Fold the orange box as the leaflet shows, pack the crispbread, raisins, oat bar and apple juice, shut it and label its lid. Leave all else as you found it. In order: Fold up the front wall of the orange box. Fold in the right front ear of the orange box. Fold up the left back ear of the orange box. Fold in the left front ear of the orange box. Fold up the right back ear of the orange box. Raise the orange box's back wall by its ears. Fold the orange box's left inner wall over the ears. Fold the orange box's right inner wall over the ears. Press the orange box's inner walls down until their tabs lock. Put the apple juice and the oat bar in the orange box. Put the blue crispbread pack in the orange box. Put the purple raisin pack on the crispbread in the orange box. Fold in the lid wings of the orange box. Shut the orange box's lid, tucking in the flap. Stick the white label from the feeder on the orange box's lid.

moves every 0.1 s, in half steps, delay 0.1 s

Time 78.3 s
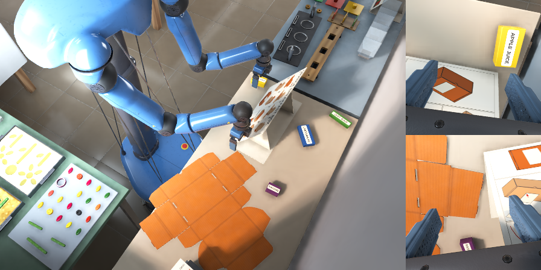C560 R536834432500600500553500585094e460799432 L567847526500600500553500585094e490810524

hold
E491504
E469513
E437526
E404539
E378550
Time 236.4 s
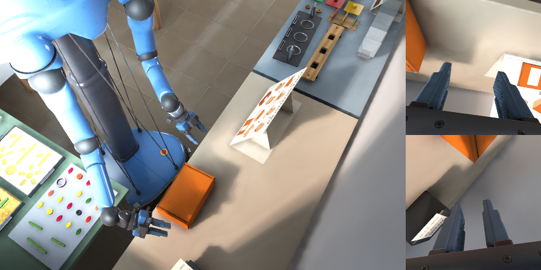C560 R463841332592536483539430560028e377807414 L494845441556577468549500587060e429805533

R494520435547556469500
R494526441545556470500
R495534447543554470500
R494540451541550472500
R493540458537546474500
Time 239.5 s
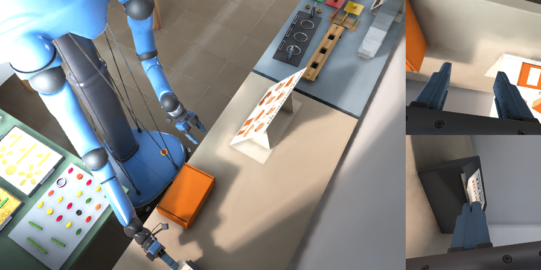C560 R471855300575524438519403485000e392799394 L493845442556576468549500587060e429805533

R490456510 L497502428507558504460
R488442518502500501500 L497498422507564504460
R492442525502498501500 L495498428506562502500
R496448533502498504500 L494500432507560501460
R502456548505496507500 L495500437507556501460
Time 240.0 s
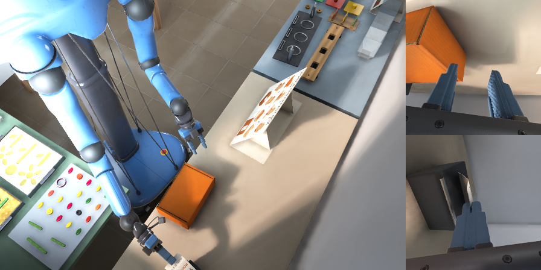C560 R469843305575527439521404483000e386804404 L493846423533580450585497552036e432807523

R505462563508496509500 L497500438506554502471
R504466573508494512500 L496500439507556504500
R509462593510492513500 L493500430509564502500
R511460613513492516500 L491500420509574502500
R512468621512492517500 L492500418510578503500
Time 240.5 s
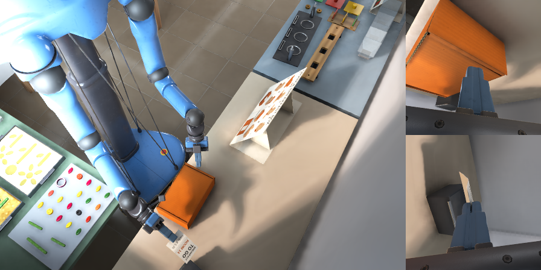C560 R471832326574540446532408477000e378807419 L491846404501584446600497497000e444807504

R512480624512490517500 L496500424507574504500
R512492627513490519500 L497498453503546503500
R512500630513490519500
R513506632512488517500
R511508625513488516500
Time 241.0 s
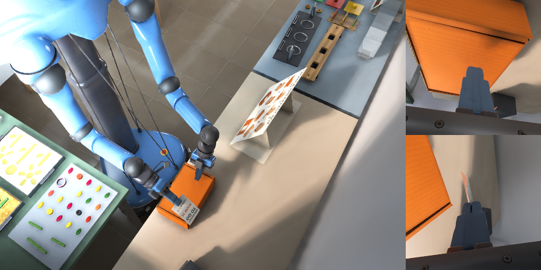C560 R473829361569558457550419470000e368808430 L490846391477586455589501455000e458801483

R506506578
R505504525 L501500498
R504504501502498501500
hold
R500502500
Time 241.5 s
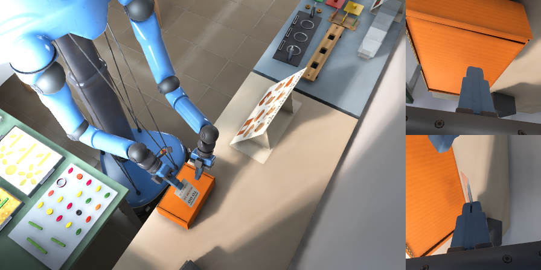C560 R475830374567564463556423469000e365808432 L490846391477586455589500455000e458801484

R497506503
R490534510
R481564513500498503500 L498500496
R474568515 L493504468501500498500
R474558512 L486506439
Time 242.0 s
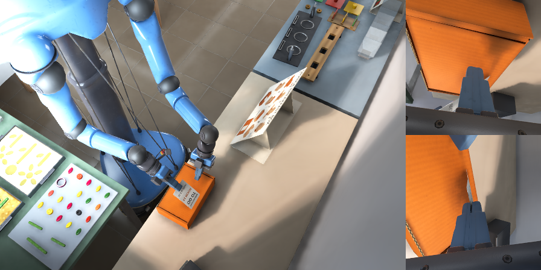C560 R472839376567565464557424469000e362807433 L490846391477586455590500455000e458801483

R480546509 L481506422
R488536505 L479508418
R493526505 L480512437
R497518503 L483514460500500500500
R497510503 L486514473
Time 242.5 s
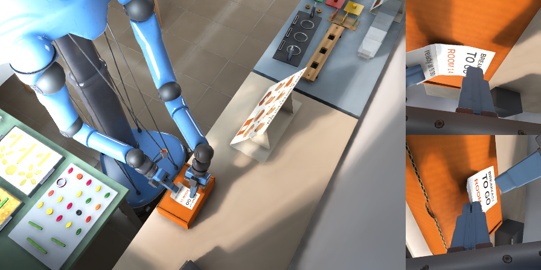C560 R468850378567565464557424469000e357807435 L485849371478587456589500455000e461794469

R499502502 L488516477
L493520486
R500500500500500500518 L498520496
L500512500
R500498500
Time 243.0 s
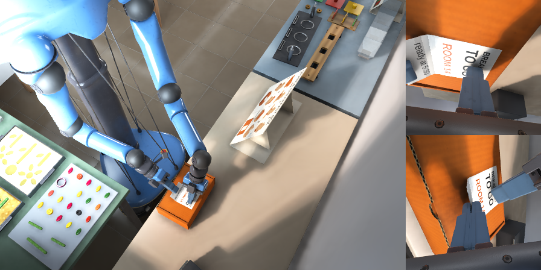C560 R468851379567565464557424470000e357807435 L483853367478587456589500455000e461790464

L500510500
hold
hold
hold
hold
hold
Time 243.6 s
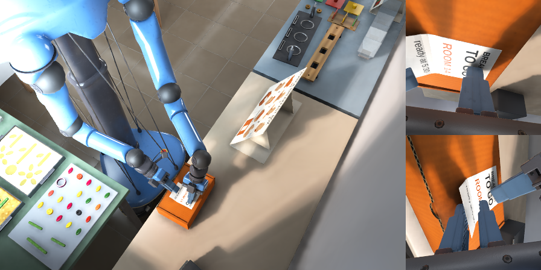C560 R467851379567564464557424470018e357807435 L483853367478587455589500455000e461790464

hold
R503502497
R504502495
hold
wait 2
R481482510
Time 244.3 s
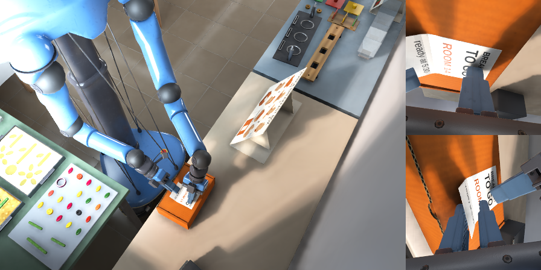C560 R468851378567564464557424470018e357807435 L483853367478587455589500455000e461790464

R459460521 L500508500
R442448523 L496496502
R437444513 L489484507
R437450482 L468486517
R443458450 L451500527
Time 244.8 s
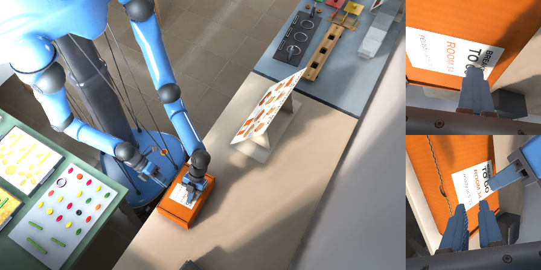C560 R456840382567565464557424469018e346804442 L482852368478587456589500455000e460792466

R447464433 L465514520
R451470431 L489520507
R473484454 L498516499
R493496484
L497496500
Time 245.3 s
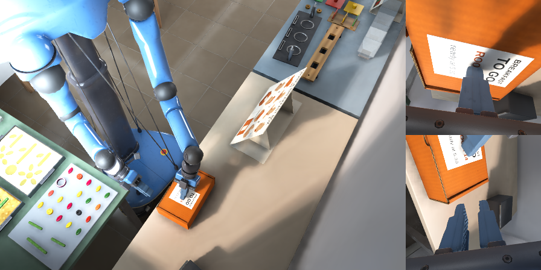C560 R443831368567564464557424470018e353803450 L475853372478587455589500455000e456796471

L489484504
R501500498 L469486516
L451502527
L464514522
L486518507
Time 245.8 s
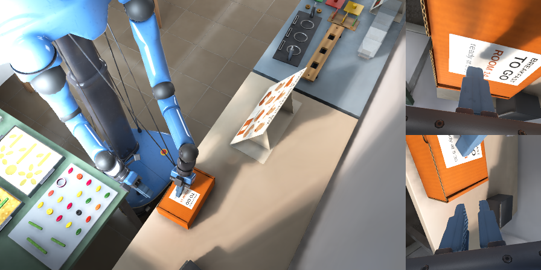C560 R443832367567565464557424469018e353803450 L469852375478587456589500455000e453799476

L500514500
L504502501500500500540
L511472515502500501540
R501500498500500500540 L520438532502500501540
R499498502500500500540 L527434549500500500540
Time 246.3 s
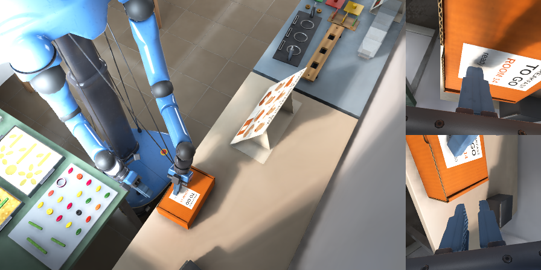C560 R443832367567565464557424469018e353803450 L468851377477587456589500455000e452800478

R499498504500500500540 L532450562500500500540
R500498503500500500535 L533458566500500500537
L533462561
L522478536
hold
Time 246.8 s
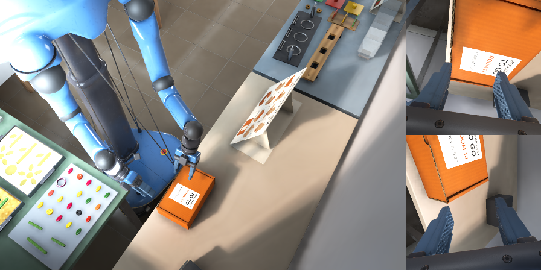C560 R443831368567565464557424469060e353803450 L476837393478587455590500456060e452803488

hold
hold
hold
hold
hold
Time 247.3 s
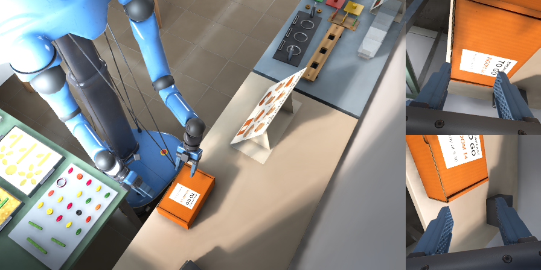C560 R443831368567565464557424469060e353803450 L477836394478587456589500455060e452804488

hold
R499500502
hold
hold
hold
hold
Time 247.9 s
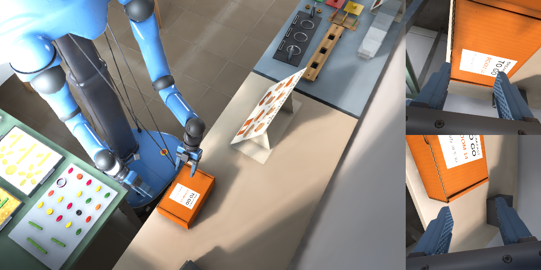C560 R443831368567565464557424469060e353803450 L477836394478587456589500455060e452804488

hold
hold
hold
hold
hold
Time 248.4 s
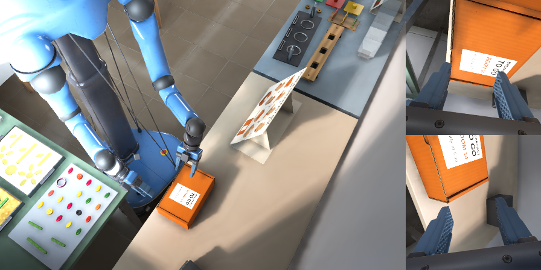C560 R443831368567565464557424469060e353803450 L477836394478587456589500455060e452804488

done
